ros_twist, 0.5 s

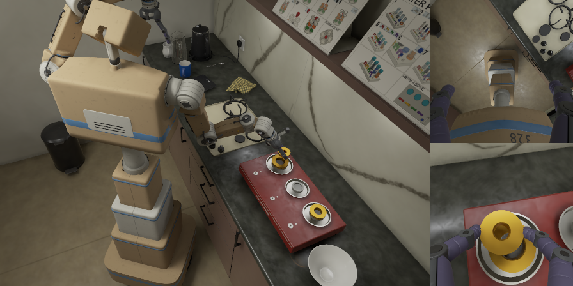R 229 -695 158, 24 -52 -82, -91 -41 -1, 52, tips 0 -34 146, 0 34 146. L 346 -14 598, 0 0 -100, 0 -100 0, 126, tips 0 75 146, 0 -74 147. Base. Camera -925 -585 1333, 68 14 -72, 23 -97 3

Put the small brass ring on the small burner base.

right_twist: {linear: {x: -0.199, y: -0.113, z: -0.011}, angular: {x: 0.00, y: 0.00, z: -0.43}}
right_gripper: {position: 0.037}
right_thumb: {thumb_x: 0.000, thumb_y: 0.000, thumb_z: 0.000}
right_index: {index_x: 0.000, index_y: 0.000, index_z: 0.000}
left_twist: {linear: {x: 0.000, y: 0.000, z: 0.000}, angular: {x: 0.00, y: 0.00, z: 0.00}}
left_gripper: {position: 0.126}
left_thumb: {thumb_x: 0.000, thumb_y: 0.000, thumb_z: 0.000}
left_index: {index_x: 0.000, index_y: 0.000, index_z: 0.000}
cmd_vel: {linear: {x: 0.000, y: 0.000}, angular: {z: 0.000}}
